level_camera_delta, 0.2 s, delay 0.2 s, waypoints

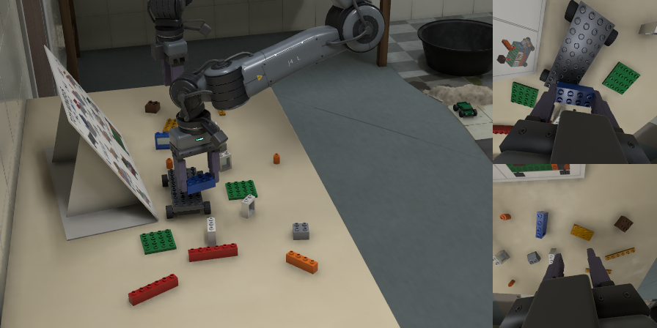R -200 798 1791, 0 100 0, -46 0 89, 45. L -124 851 1418, 1 100 0, 89 -1 45, 62. Base. Camera 925, -1 50 87, 100 3 0

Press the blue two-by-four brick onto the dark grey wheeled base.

R500500500500500500500 L480501537501518501488 B500500500
